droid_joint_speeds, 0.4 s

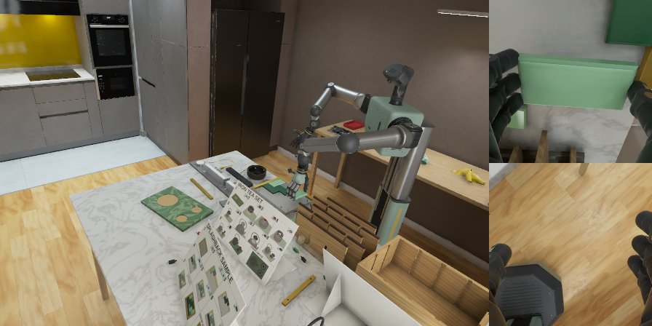R joints 98 65 -118 127 -62 -33 -124, 488 -320 154, 42 -8 -91, -1 -100 9, 114, tips 0 -66 145, 23 65 147, 0 65 146, -23 65 147. L joints 90 22 -116 89 -64 0 -168, 539 121 82, 1 0 -100, -82 -58 -1, 98, tips 0 63 145, 23 -53 146, 0 -53 146, -23 -53 147. Torso joints 893. Base. Camera 960 1631 1080, -5 -88 -47, -100 3 7

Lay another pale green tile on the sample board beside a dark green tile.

[0.00, 0.00, 0.00, 0.00, 0.00, 0.00, 0.00, 0.10, 0.000, 0.000, 0.000, 0.000, 0.000, 0.000, 0.000, 0.000, 0.000, 0.000, 0.000, 0.000, -0.04, 0.01, -0.01, -0.01, 0.03, -0.03, 0.01, 0.34, 0.000, 0.000, 0.000, 0.000, 0.000, 0.000, 0.000, 0.000, 0.000, 0.000, 0.000, 0.000, 0.000, 0.000, 0.000, 0.000]
